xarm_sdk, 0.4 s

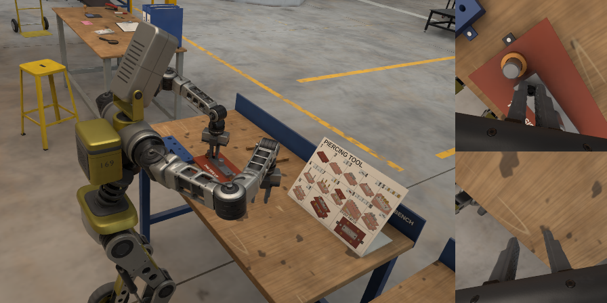R 375 -360 192, 0 0 -100, 87 -50 0, 35. L 439 40 126, 3 2 -100, 67 -75 0, 12. Base. Camera -392 -1165 1032, 51 69 -51, 83 -55 10
right.set_servo_cartesian([374.5, -359.8, 191.6, 179.9, 0.2, 60.1])
right.set_gripper_position(274)
left.set_servo_cartesian([439.3, 39.8, 126.1, 179.7, -2.4, 41.8])
left.set_gripper_position(93)
base.move(0.0, 0.0, 0.0)

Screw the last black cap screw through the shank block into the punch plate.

right.set_servo_cartesian([374.4, -359.7, 191.9, 179.9, 0.2, 60.0])
left.set_servo_cartesian([439.2, 38.5, 126.0, 179.7, -2.4, -10.6])
left.set_gripper_position(0)
base.move(0.1, 0.0, 0.0)
